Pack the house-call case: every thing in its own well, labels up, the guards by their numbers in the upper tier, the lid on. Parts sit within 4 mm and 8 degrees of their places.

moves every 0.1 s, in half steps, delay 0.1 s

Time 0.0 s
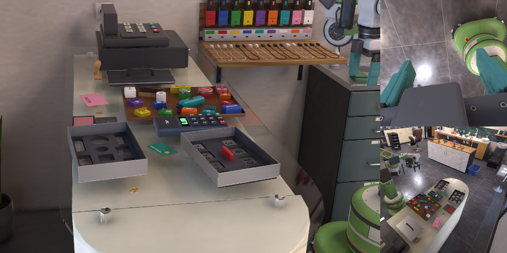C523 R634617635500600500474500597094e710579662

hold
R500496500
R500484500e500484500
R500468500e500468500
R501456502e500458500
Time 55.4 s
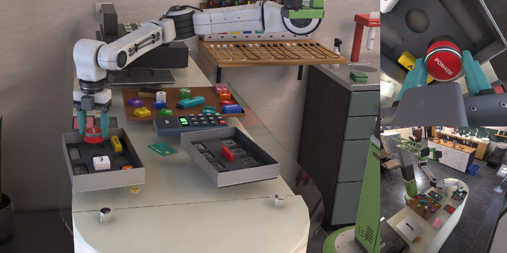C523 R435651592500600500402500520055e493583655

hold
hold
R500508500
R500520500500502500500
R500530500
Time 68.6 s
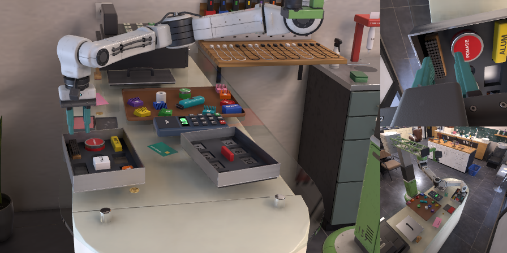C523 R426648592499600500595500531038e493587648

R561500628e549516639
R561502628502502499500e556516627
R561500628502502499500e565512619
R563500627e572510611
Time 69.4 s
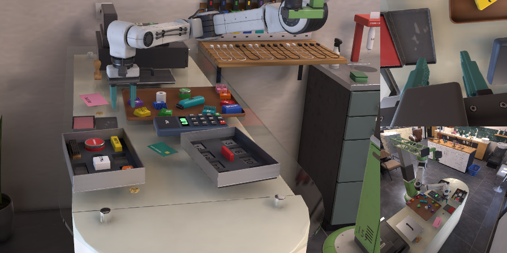C523 R451648646499600500596501529049e519592700

R561500628e595498573
R561500628500502500500e598498565
R560500627e598496556
R560500627502502499500e595494546
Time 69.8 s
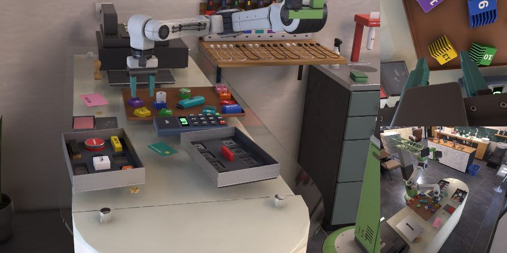C523 R464648673500600500596500527049e539592716

R557502621e588494536
R545510592500502500500e568498524
R527518558
R513514525
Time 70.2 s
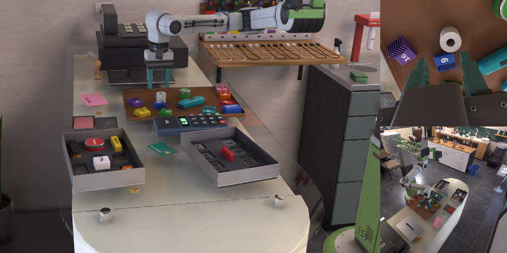C523 R476649697500600500597501526049e558592724

hold
hold
hold
hold
R500510500
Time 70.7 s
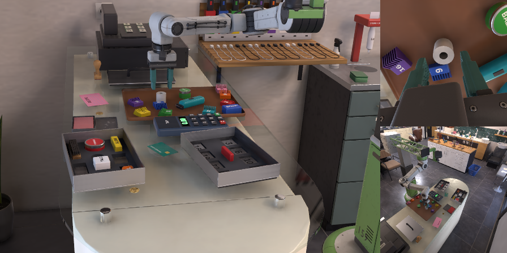C523 R477651700500600500597500526049e560592724

R501522502
R501532502
R500534500
R500530500
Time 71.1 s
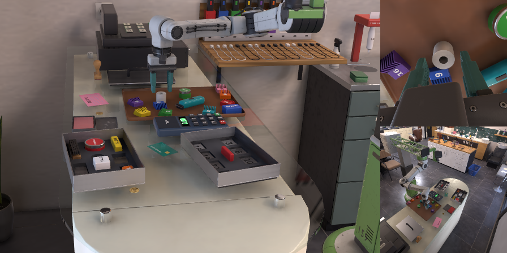C523 R477655701500600500597500526049e561595723

R500520500500500500480
R500508500
hold
hold
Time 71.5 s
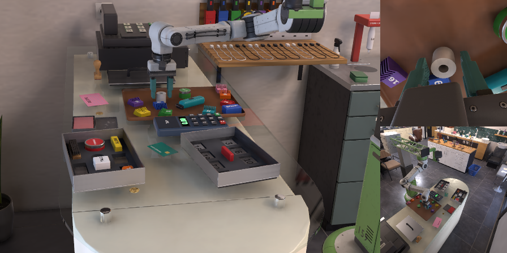C523 R477659701500600500597500526049e561597723

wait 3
R500500500500500500495
hold
hold
R500482500
